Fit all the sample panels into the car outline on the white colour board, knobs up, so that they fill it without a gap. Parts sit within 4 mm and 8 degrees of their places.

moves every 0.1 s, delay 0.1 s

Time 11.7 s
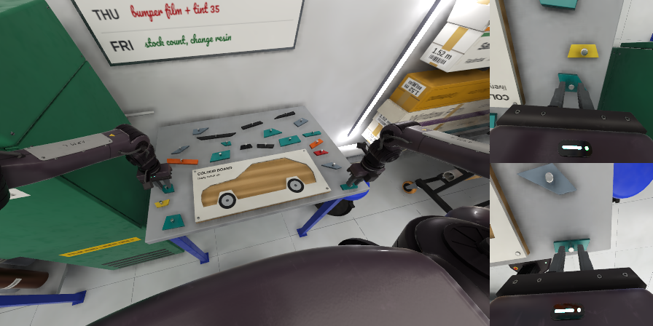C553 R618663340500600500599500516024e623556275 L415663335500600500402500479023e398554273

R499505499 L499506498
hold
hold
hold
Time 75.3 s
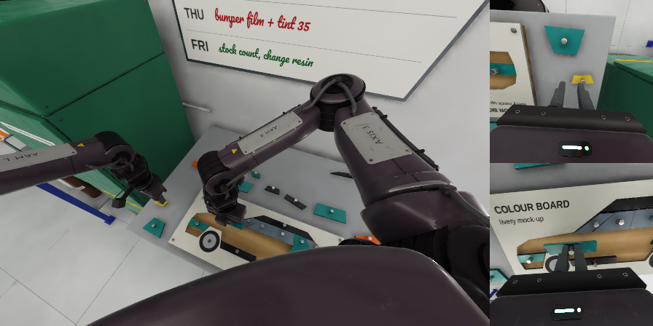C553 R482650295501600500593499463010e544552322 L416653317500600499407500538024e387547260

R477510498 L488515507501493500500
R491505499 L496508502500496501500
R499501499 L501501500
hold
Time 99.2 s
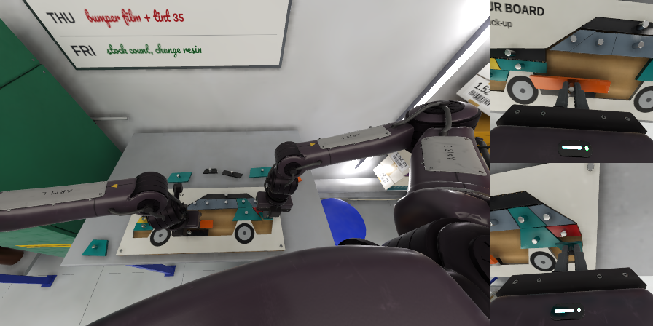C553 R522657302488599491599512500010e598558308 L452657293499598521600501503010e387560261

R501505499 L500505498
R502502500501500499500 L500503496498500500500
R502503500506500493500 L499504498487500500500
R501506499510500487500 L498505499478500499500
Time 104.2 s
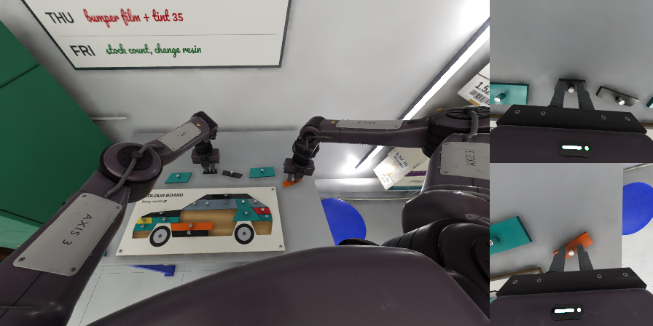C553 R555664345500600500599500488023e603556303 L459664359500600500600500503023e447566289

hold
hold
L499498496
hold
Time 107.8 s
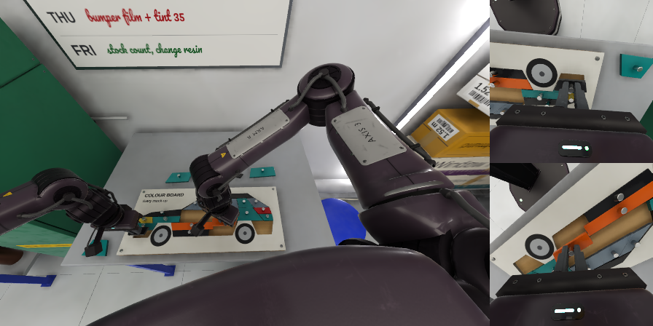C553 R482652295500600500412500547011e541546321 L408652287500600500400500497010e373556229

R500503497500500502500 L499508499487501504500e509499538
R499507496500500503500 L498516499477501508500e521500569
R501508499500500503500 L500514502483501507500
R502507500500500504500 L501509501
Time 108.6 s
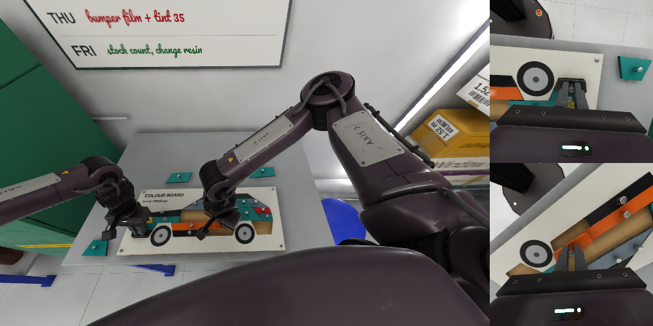C553 R482658294493600500412494547011e544551322 L407660288491598484400491499010e377557245

R503506502 L502500498515500501500
R505502502500500500500 L503499497506500499500
R503502501500500496500 L502503499502500494500
R501505500500500493500 L501505500502500491500
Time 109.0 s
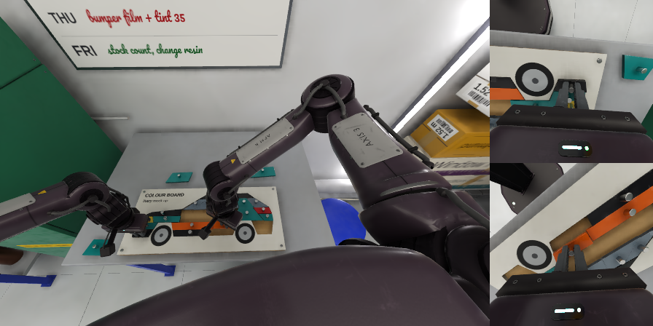C553 R482660295495600500412495547011e543552322 L407661287494600498400494498010e374557235

R500504498500500494500 L499503499502500493500
L500501499
hold
hold
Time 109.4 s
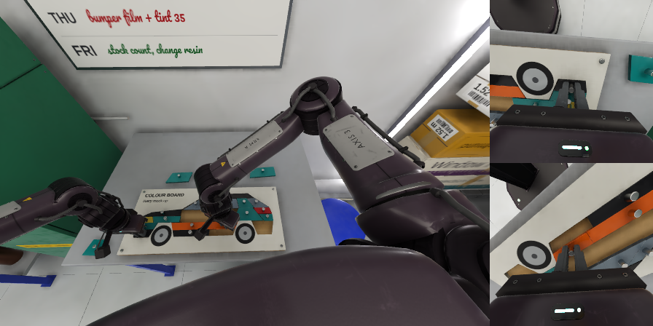C553 R482661295500600500412500547011e540552322 L407661287500600500400500498010e374558232

R501500500500500500513 L501500499500500500513
hold
hold
hold
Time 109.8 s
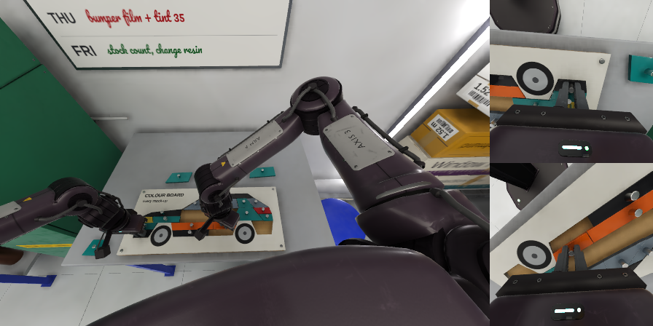C553 R482661295500600500412500547019e539552321 L407662287500600500400500498022e373558231

hold
hold
R501497499 L501497499
R501484499 L501485499
R502473501500502500500 L502473501
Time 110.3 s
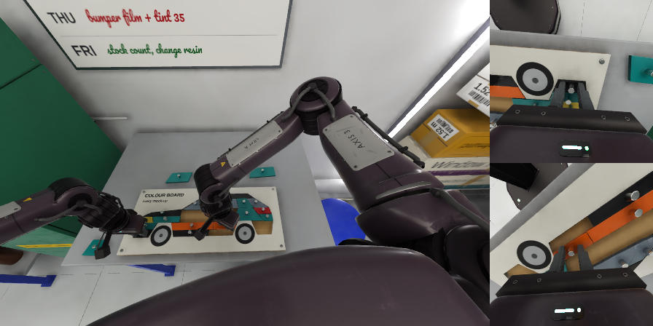C553 R482660295500600500412500547024e540551321 L407661287500600500400500498023e373557230

R503479507501513500500 L504477507
R502491514501526500500 L506489515
R503494525500539500500 L509493527e507495530
R503493534500548500500 L511493536499499500500
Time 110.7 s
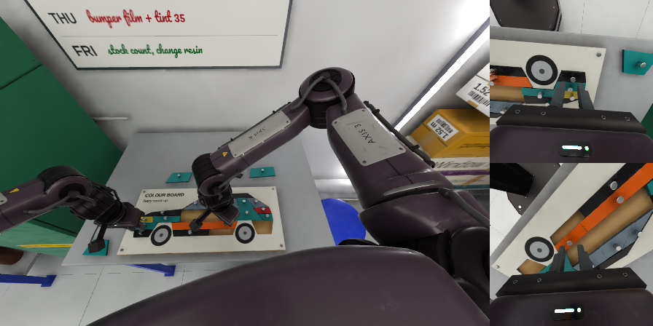C553 R483653299500600501423500564024e543549322 L408653291500600500400500498023e374555233

R504495539500551500500 L513494541
R505498540500552501500 L514497542500499500500
R504499540500552501500e511506501 L514499543
R504499541501551500500 L514499543501499500500
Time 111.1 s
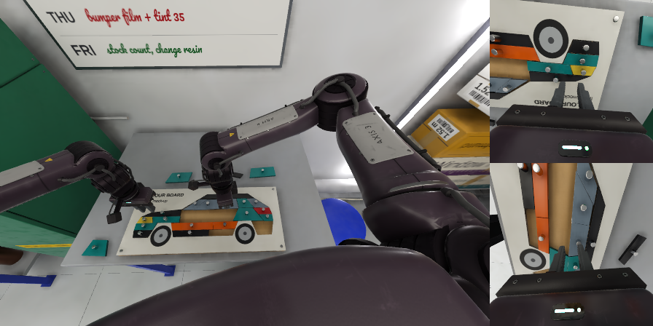C553 R484651314500600500488500599024e551552322 L413651308500600499400500497023e379554248

R504499542501551500500 L514499544
R504500541500551500500e498501500 L514499544501499501500
R504499541500552500500e494500500 L515499544e534501538
R504499541501551500500e492506501 L514499543500499500500
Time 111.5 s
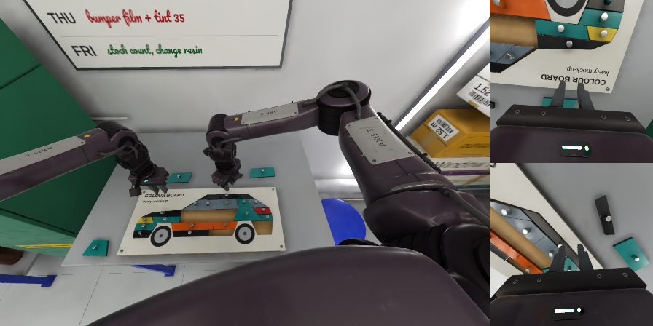C553 R485651335500600499570500572024e552553322 L419651330500600500400500495023e394555269

R504502537501551500500e489505500 L512500540
R503506533501550500500e485508500 L511506534501499500500
R502511525501545500500 L508511525
R502516514500537500500 L506515515
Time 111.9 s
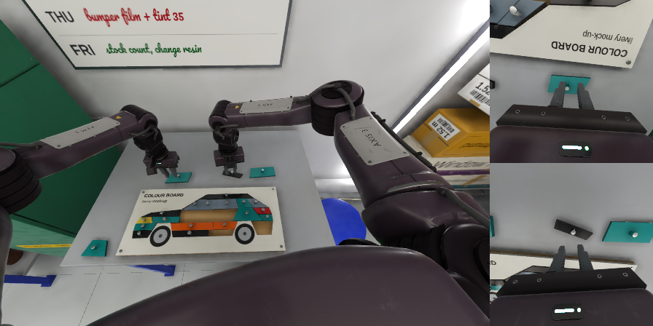C553 R486653352500600500600500503024e548557322 L424653347500600500400500494023e409558280

R501510506500521500500 L503510506
R501503501501507500500 L501503500
hold
hold
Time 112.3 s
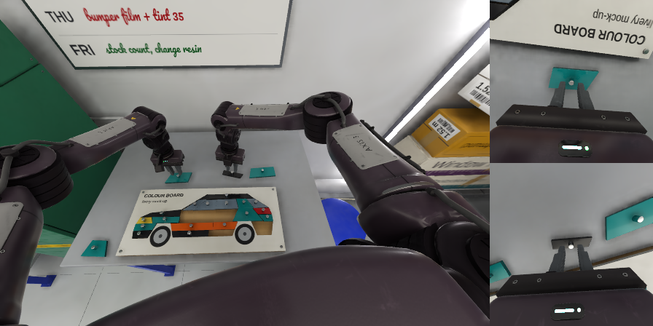C553 R486657354500600500597500476024e547560321 L425657350500600500400500494023e412560281

hold
hold
R500508499 L501509499
R500516499 L501517499
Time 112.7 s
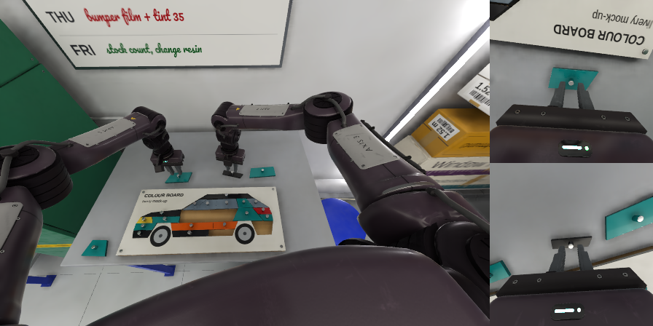C553 R486657355500600500597500476024e547561321 L425657350500600500400500494023e413561282

R500516498 L501517498
R501511499 L500511498500499500500
R501505499 L500505498
R501501498
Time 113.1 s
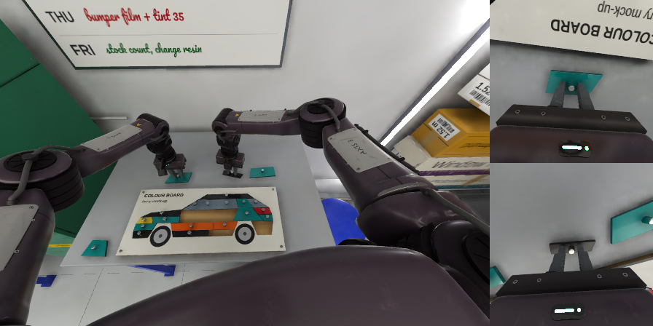C553 R486663355500600500597500477024e545564321 L425664350500600500400500493023e415564282

hold
hold
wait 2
R501499499500500500476 L501499498500500500476
hold
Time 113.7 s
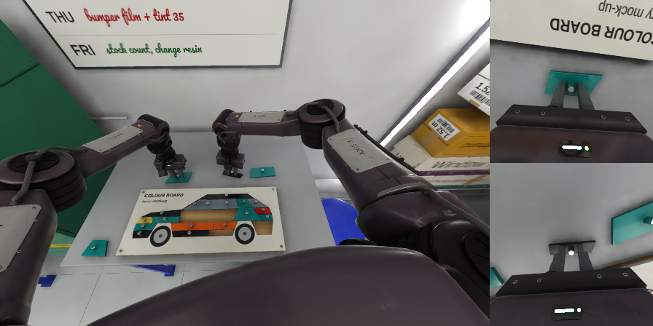C553 R486664355500600500597500477024e545564321 L425664350500600500400500493023e415564282

hold
hold
hold
hold
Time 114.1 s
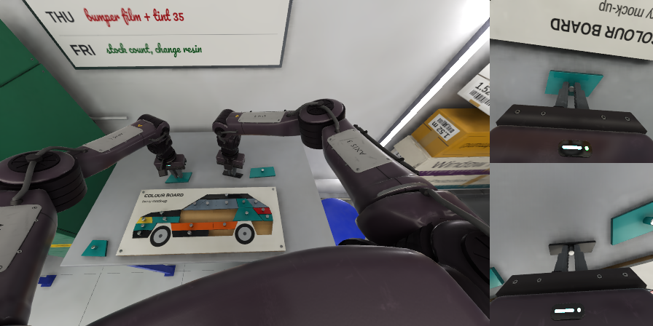C553 R486664355500600500597500477011e545564321 L425664350500600500400500493011e415564282

R500491499 L500491497
R500477498 L500477497
R500469492 L498468492
R499470481500498500500e506478502 L496469482
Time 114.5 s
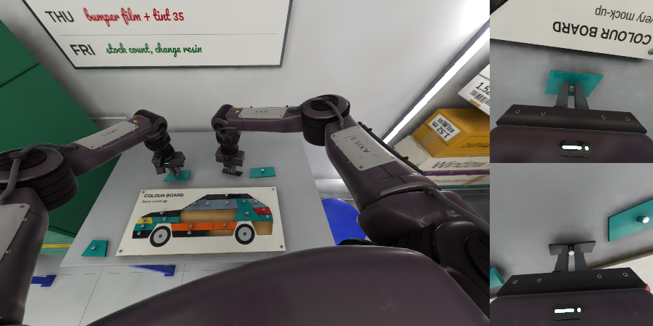C553 R486656353500600500597500477010e548560321 L425656349500600500400500493010e410560280

R498477466500495500500e506478502 L492476469e469482483
R496484451500494500500e506481500 L487484456e462480473
R495492440500494499500e502487500 L483492445e459486465
R494497434499493499500e497496500 L482497438499500500500e460494459
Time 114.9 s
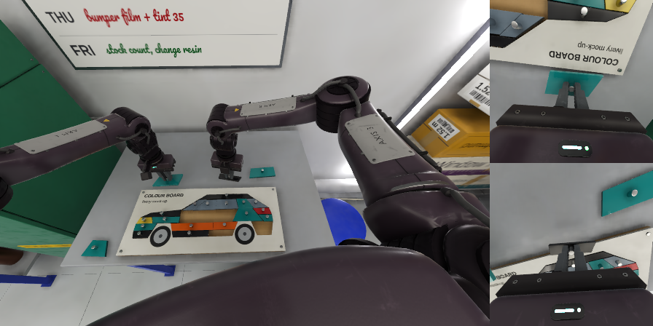C553 R484649334500600501599500485010e551551322 L419649332500600501400500493010e393552267

R493499431499493500500e493503500 L482499437e464497455
R493500431500493500500e488505500 L482500437
R494501435500493500500e482504499 L483499440
R494502439499493500500 L485500445
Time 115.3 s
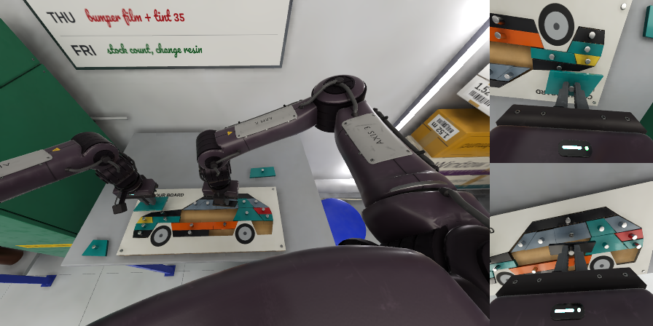C553 R482649308500600501600500494010e549552322 L413649308500600500400500493010e381551251

R496505451499494500500 L488500456
R498509466500494500500e479498497 L492501469
R500509480e485496498 L496501482
R501504493e494499499
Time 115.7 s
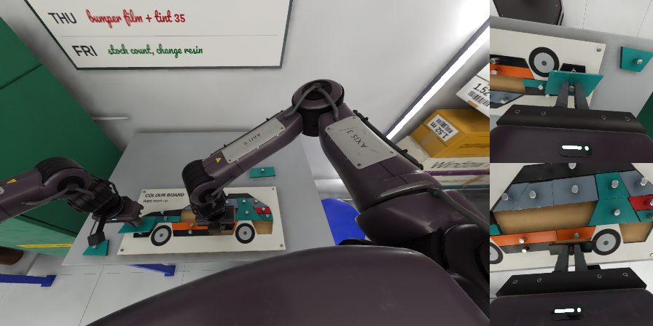C553 R480652289500600501600500503010e538553321 L408650291500600500400500493010e374552233

hold
hold
R501500499500499500500 L501499499
hold
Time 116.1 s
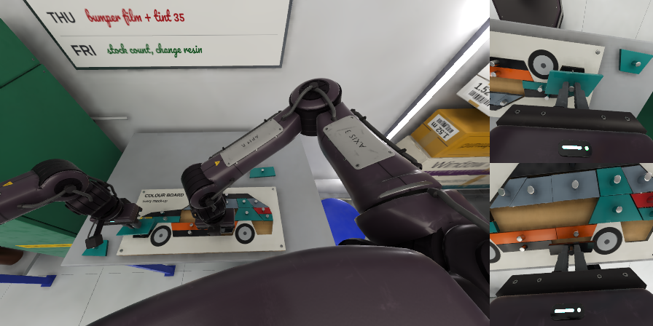C553 R480653289500600500600500504010e538553321 L407649290500600500400500493010e373552232

hold
R502507499487500496500
R502513498476500493500
R502513499482501496500
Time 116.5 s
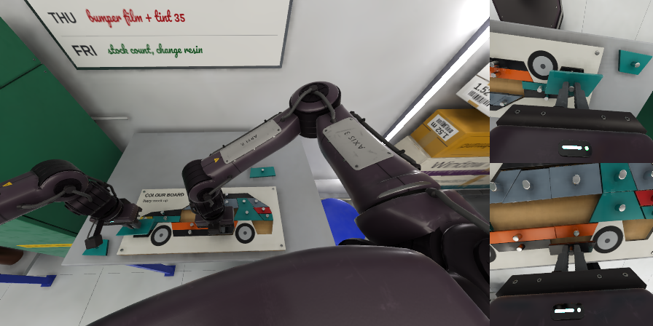C553 R480656289506598482600495505010e539557321 L407649291500600500400500493010e374552232

R501510500
R500506499500500500500
R498502499
R499501500501500503500
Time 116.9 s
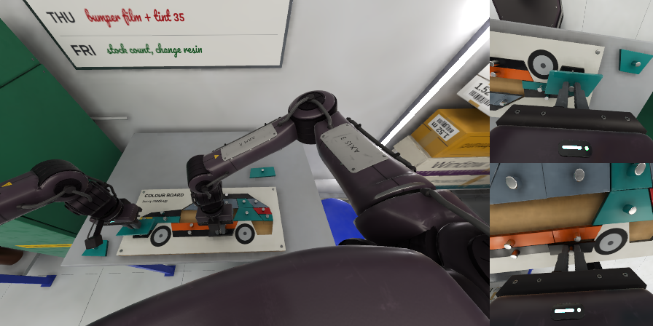C553 R479659288507597477600494505010e539559321 L407649290500600500400500493010e373552232

R501501500500501507500
R502501501500501506500
R502501502502500502500
R501503500513500500500
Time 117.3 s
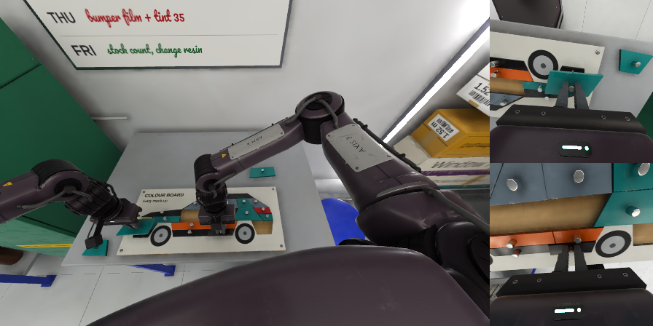C553 R479660289501598479600500504010e543560321 L407649290500600500400500493010e373552232

R501505497522500501500
R501503496517500501500
hold
hold
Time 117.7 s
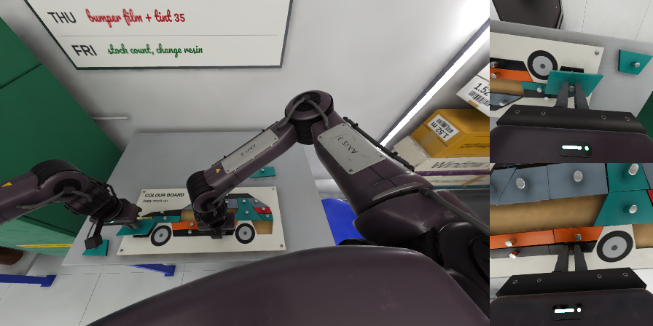C553 R480661289500600501600500504010e537559321 L407650291500600500400500493010e374552232

hold
R502500499500500500513
R502500499500500500500
hold
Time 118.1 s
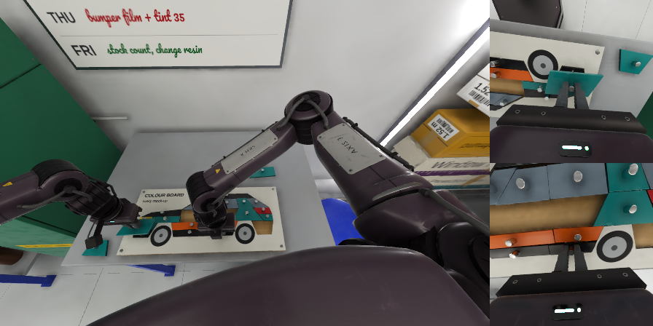C553 R480661289500600500600500504010e537559320 L407650291500600500400500493010e374552232

hold
hold
hold
R501497499 L503499499500503500500
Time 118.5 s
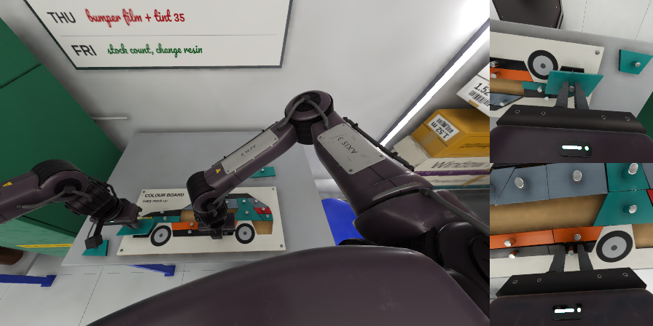C553 R480661289500600500600500504023e537559321 L407649291500600500400500493010e374552232

R501485499e501489501 L510498501500515500500
R502474501e504482502 L519497503500529500500
R508479510500502500500 L532497505501542500500
R514490520500505500500 L542498507501552500500e512494534
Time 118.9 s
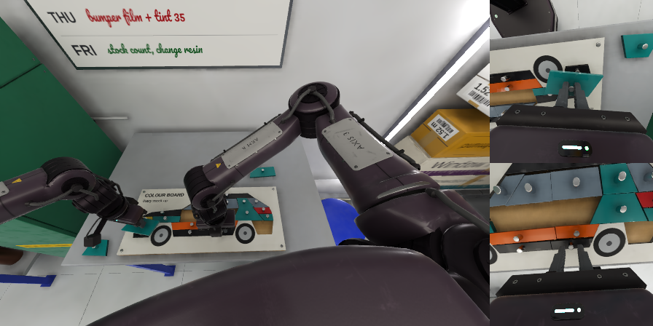C553 R481653291500600500600500502023e541553322 L415649292500600500406500533010e375551238

R522494534500508500500 L549498509500556501500
R530494546500509500500 L552499510500557500500
R534495553500509500500 L554499510500557500500
R536497555500509500500 L553499509500556500500e531494545
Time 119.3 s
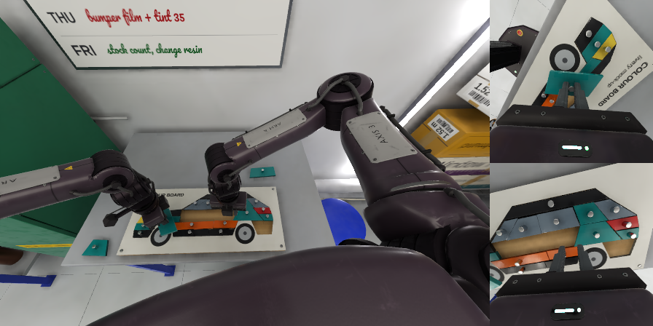C553 R492651309500600500599500490023e557550322 L437649296500600500464500593010e384549256

R537499557500510500500 L552499508500556500500e533492542
R536499557500510500500 L551499509500556499500e537493539
R536499557500510500500 L552499509500557499500e542494537
R536500557501509500500 L551500509501557500500e544494533
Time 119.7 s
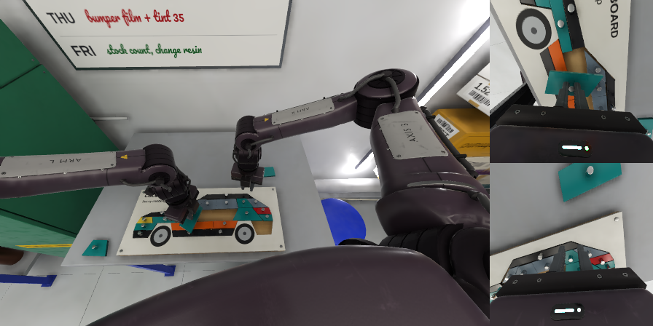C553 R505651331500600499597500477023e569548321 L456649300500600499538501592010e395547270

R534502553501509499500 L548501508501556499500e543494527
R529505546500510499500 L542502507500555499500
R520512533500509500500 L530507505500550499500
R513516521501507500500 L519510502500540500500
